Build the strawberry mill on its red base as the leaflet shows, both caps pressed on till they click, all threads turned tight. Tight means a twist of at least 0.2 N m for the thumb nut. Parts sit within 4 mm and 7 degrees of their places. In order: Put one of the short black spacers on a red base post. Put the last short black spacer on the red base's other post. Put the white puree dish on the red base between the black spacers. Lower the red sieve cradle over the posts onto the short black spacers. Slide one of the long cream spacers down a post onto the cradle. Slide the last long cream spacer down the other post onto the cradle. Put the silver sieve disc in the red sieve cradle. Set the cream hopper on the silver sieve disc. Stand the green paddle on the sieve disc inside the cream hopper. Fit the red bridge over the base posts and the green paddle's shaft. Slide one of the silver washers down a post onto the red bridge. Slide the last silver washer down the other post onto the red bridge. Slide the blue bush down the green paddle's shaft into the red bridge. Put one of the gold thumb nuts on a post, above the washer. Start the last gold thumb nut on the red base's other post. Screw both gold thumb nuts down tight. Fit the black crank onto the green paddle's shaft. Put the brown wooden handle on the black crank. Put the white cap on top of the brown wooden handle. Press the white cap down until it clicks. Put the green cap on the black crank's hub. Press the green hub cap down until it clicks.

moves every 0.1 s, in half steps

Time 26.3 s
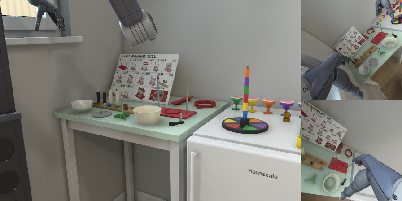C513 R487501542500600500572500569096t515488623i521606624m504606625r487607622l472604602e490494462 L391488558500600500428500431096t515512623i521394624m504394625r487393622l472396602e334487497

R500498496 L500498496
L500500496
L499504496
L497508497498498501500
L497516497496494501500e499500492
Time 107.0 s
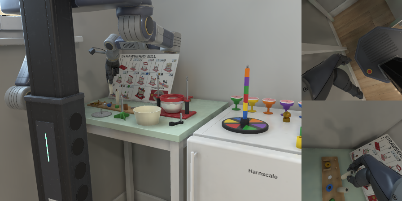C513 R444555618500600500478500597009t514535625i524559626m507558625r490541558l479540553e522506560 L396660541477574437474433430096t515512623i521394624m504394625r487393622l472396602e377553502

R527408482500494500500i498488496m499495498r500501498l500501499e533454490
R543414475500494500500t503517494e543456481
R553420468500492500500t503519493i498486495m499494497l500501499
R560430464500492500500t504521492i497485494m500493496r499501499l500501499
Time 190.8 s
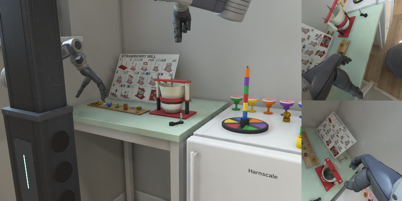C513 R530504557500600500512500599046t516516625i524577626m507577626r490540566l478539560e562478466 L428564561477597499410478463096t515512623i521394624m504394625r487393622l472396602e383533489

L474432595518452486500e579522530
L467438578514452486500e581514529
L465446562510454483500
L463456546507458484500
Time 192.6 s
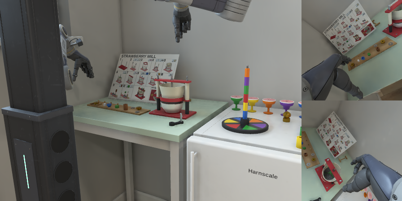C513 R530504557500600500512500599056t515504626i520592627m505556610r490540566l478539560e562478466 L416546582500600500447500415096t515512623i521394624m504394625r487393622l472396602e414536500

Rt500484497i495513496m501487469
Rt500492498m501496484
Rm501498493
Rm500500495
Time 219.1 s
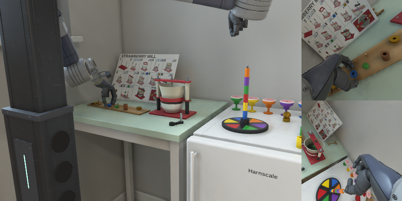C513 R581504525500600500513500599021t516522606i517572608m506543574r490540566l479539560e563479428 L441585605500600500445500416035t515478624i524428626m506428625r490460566l479461560e429532508

Lt500495500i500505500m500505500
Lt500496500i500505500m500505500
Lt500496500i500505500m500505500
Lt500496500i500505500m500505500
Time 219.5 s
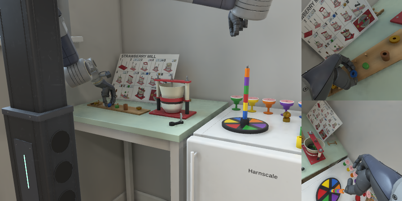C513 R581504525500600500513500599021t516522606i517572608m506543574r490540566l479539560e563479428 L441585605500600500445500416024t515473624i524435626m506435625r490460566l479461560e429532508

Lt500496500i500506500m500505500
Lt500496500i500506500m500505500
Lt500499500i500501500m500501500
Lt501492498i499503499m500502499r500500498l500500499
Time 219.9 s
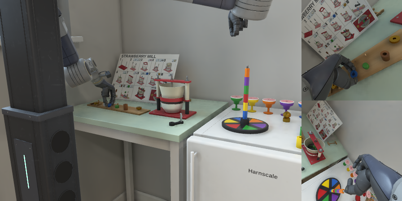C513 R581504525500600500513500599021t516522606i517572608m506543574r490540566l479539560e563479428 L441585605500600500445500416021t515473625i524438626m506437626r490460566l479461560e429532508

Lt501485495i499505497m500505497r500500497l500500497
Lt502482494i499508497m500507496
L497494499t501484495r500500497l501500497
L497482499t501486497i499509498m500507498r500500497
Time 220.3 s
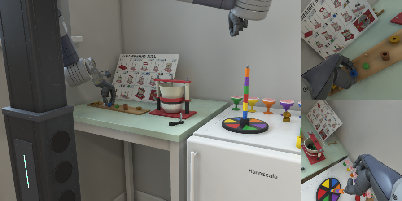C513 R581504526500600500513500599021t516522606i517572608m506543574r490540566l479539560e563479428 L441584605500600500445500416018t516470624i524437625m506438625r490460563l479460556e429532508

L497466499t500489497i499508498m500506498r500500497l501500498
L497450499r500500497l500500498
L507434495t501488497r500500497l500500498
L523420488l500500498
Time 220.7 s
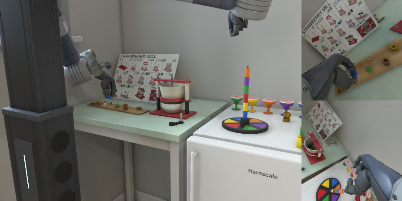C513 R581504525500600500513500599021t516522606i517572608m506543574r490540566l479539560e563479428 L442574605500600500445500416018t515471624i524438626m507438625r491460560l479460554e430532509

L542418481m499505498r500499498l500499498e530488499
L558424474t502487496i498507498
L569432467t502485496i498508498m500506498r499499498l500499499
L574440465t502483495i498509497m500507497r499499499l500499499
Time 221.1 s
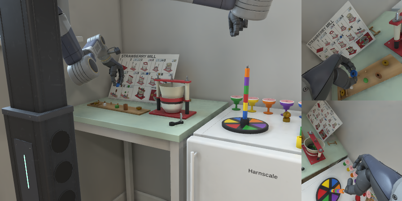C513 R581504525500600500513500599021t516522606i517572608m506543574r490540566l479539560e563479428 L457556599500600500445500416018t515470624i524437626m506438625r490459557l479459552e435529506

L578446464i498510497
L581450465r500498499l500499499e540478486
L580454463
L582456462t502486496i499509497m500506498
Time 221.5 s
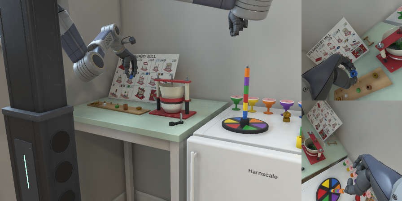C513 R581504525500600500513500599021t516522606i517572608m506543574r490540566l479539560e563479428 L475545591500600500445500416018t515470624i523437626m506438625r490457556l478458551e442526502

L584456461t501488497i499507498m500505499
L584456463
L582456464m500505498e544466486
L582456462
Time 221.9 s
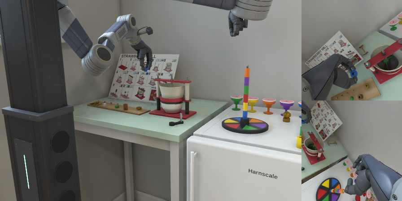C513 R581504525500600500513500599021t516522606i517572608m506543574r490540566l479539560e563479428 L495535582500600500445500416018t515471624i523437626m506438625r490457556l478458551e451520499

L584458461
L584462461
L584468461499500498500
L582476462
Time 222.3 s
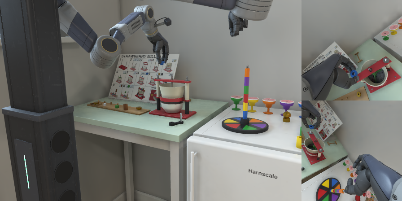C513 R581504525500600500513500599021t516522606i517572608m506543574r490540566l479539560e563479428 L512528575500600500445500416018t515471624i523437626m506438625r490457556l478458551e458513497

L567494468e522474491
L541518479
L518528491
L503524497
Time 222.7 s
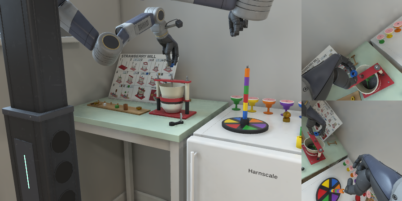C513 R581504525500600500513500599021t516522606i517572608m506543574r490540566l479539560e563479428 L523531570500600500445500416018t515471624i523437626m506438625r490457556l478458551e460510495

L497514499
hold
hold
L497500499
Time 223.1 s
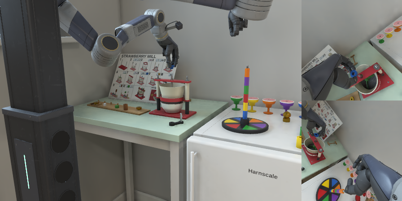C513 R581504525500600500513500599021t516522606i517572608m506543574r490540566l479539560e563479428 L523533570500600500445500416018t515471624i523437626m506438625r490457556l478458551e460511495

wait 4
L496498500
hold
L496498500
hold
hold
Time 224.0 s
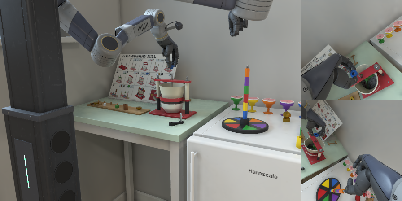C513 R581504525500600500513500599021t516522606i517572608m506543574r490540566l479539560e563479428 L523533570500600500445500416018t515471624i523437626m506438625r490457556l478458551e459511495

L496510500
L497522499501500497500
L497524499
L497522499
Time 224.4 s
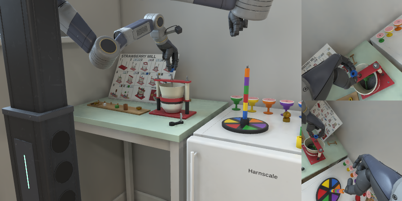C513 R581504525500600500513500599021t516522606i517572608m506543574r490540566l479539560e563479428 L523537570501600500445501416018t515471624i523437626m506438625r490457556l478458551e458513495

L497518499
L497518499
L498522501
L498528501
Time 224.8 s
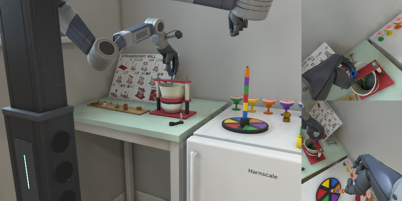C513 R581504525500600500513500599021t516522606i517572608m506543574r490540566l479539560e563479428 L523542570501600500445501416018t515471624i523437626m506438625r490457556l478458551e456515495

L496524502
L496516502
L496514500
L497514499
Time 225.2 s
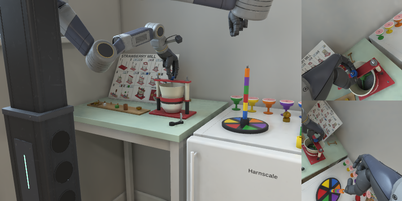C513 R581504525500600500513500599021t516522606i517572608m506543574r490540566l479539560e563479428 L523546571501600500445501416018t516471624i523437626m506438625r490457556l478458551e454516495

L497508499
Lt500488497
hold
hold
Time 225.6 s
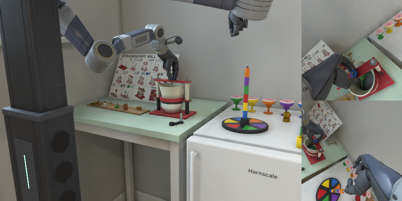C513 R581504525500600500513500599021t516522606i517572608m506543574r490540566l479539560e563479428 L523547571501600500445501416018t515471624i523437626m506438625r490457556l478458551e454517495

Lt500494499i500504499m500502499
Lt501500500i500500501m500501500
Lt500501500i500498500m500499500
Lt500502500i499497500m500497500
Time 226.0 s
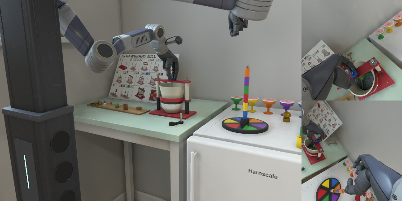C513 R581504525500600500513500599021t516522606i517572608m506543574r490540566l479539560e563479428 L523547571501600500445501416022t516473625i524436626m506437625r490457556l478458551e454517495

Lt500503500i500496500m500496500
Lt500507500i500491500m500491500r500501502l500501501
Lt500508500i500491499m500490500r500503503l501502505
Lr500502506l500501503
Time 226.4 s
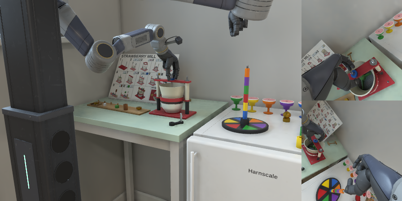C513 R581504525500600500513500599021t516522606i517572608m506543574r490540566l479539560e563479428 L523547571501600500445501416036t516479625i523428626m506429625r490459558l478459553e454517495

Lr500501504l501501505
Lt500501500r500500503l500501504
Lr500500502
Lr500500502l500501502
Lr500500502
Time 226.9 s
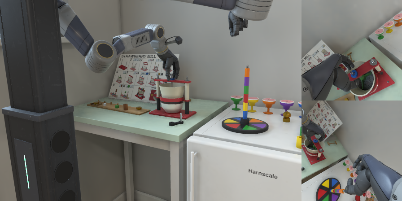C513 R581504525500600500513500599021t516522606i517572608m506543574r490540566l479539560e563479428 L523547571501600500445501416042t515482625i523425625m506425625r490460564l478461559e454517495

Lr500500502l501500501
L496482500r500500502
L496450500e518480497
L480434508e521478498
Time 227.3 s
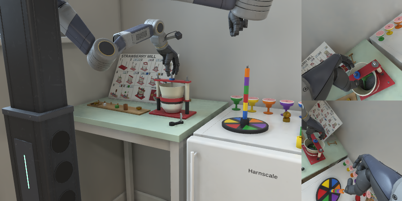C513 R581504526500600500513500599021t516522606i517572608m506543574r490540566l479539560e563479428 L523542571502600500445501416042t515482625i523425625m506425625r490460566l479461559e456515495

L452438520
L428460534
L414488542
L408512544
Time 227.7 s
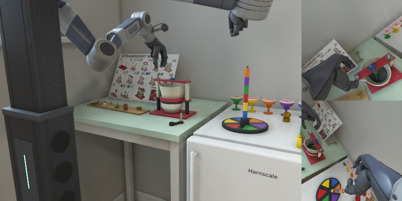C513 R581504525500600500513500599021t516522606i517572608m506543574r490540566l479539560e563479428 L507534579502600500445501416042t515482625i523425625m506425625r490460566l479461559e455516497

L408524544
L409528542e476522516
L411532541e476518516
L413534540e473520520
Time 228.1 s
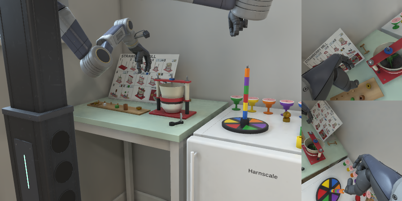C513 R581504525500600500513500599021t516522606i517572608m506543574r490540566l479539560e563479428 L489540587502600500445501416042t515482625i523425625m506425625r490460566l479461559e449521500

L411534541e473520524
L412534543e476516525
L412536543
L411536541501500502500
